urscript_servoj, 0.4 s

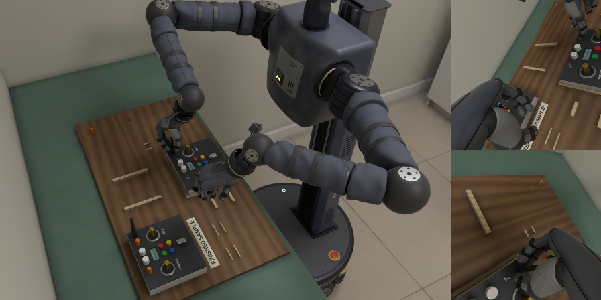R joints 100 18 -111 108 79 -94 149, 467 -70 68, -8 14 -99, 50 -85 -16, 17, tips 15 31 124, 24 62 125, 6 63 125, -10 40 63, -21 39 59. L joints 104 72 -105 128 77 -51 25, 456 215 138, 0 0 -100, -81 59 0, 23, tips 15 -28 125, 23 -66 126, 7 -66 125, -10 -40 66, -22 -39 60. Torso joints 633. Base. Camera 764 894 1018, -32 -64 -69, -90 44 1
servoj([1.7457, 0.3100, -1.9364, 1.8869, 1.3818, -1.6372, 2.6085]) # right
rq_move(211) # right
set_thumb([0.015, 0.031, 0.124]) # right
set_index([0.024, 0.062, 0.125]) # right
set_middle([0.006, 0.063, 0.125]) # right
set_ring([-0.010, 0.040, 0.063]) # right
set_little([-0.021, 0.039, 0.059]) # right
servoj([1.8075, 1.2515, -1.8350, 2.2375, 1.3384, -0.8932, 0.4413]) # left
rq_move(195) # left
set_thumb([0.015, -0.028, 0.125]) # left
set_index([0.023, -0.066, 0.126]) # left
set_middle([0.007, -0.066, 0.125]) # left
set_ring([-0.010, -0.040, 0.066]) # left
set_little([-0.022, -0.039, 0.060]) # left
set_torso([0.633])
set_base([0.000, 0.000, 0.0000])

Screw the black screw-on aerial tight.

servoj([1.8091, 0.4836, -2.0070, 2.0751, 1.1037, -1.2851, 1.8546]) # right
set_thumb([0.014, 0.031, 0.124]) # right
set_middle([0.006, 0.062, 0.126]) # right
set_ring([-0.010, 0.040, 0.066]) # right
servoj([1.8080, 1.2512, -1.8347, 2.2379, 1.3384, -0.8941, 0.4420]) # left
set_middle([0.007, -0.067, 0.125]) # left
set_little([-0.021, -0.039, 0.060]) # left
set_base([0.000, 0.000, -0.0001])
